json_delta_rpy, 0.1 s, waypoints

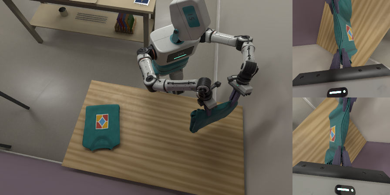R 606 -53 375, 38 20 -90, 92 -2 39, 5. L 609 106 374, 39 -22 -90, -92 2 -40, 8. Base. Camera 759 -520 1384, -36 15 -92, 39 92 0

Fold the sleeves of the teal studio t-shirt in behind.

{"right": {"position": {"x": -0.9, "y": -0.1, "z": 0.4}, "rotation": {"roll": 0.0, "pitch": 0.0, "yaw": 0.3}, "grip": 0.02}, "left": {"position": {"x": -0.4, "y": 0.1, "z": 0.8}, "rotation": {"roll": 0.1, "pitch": -0.5, "yaw": 0.2}, "grip": 0.06}, "base": {"forward": 31.1, "left": -3.1, "turn_left": -10.7}}
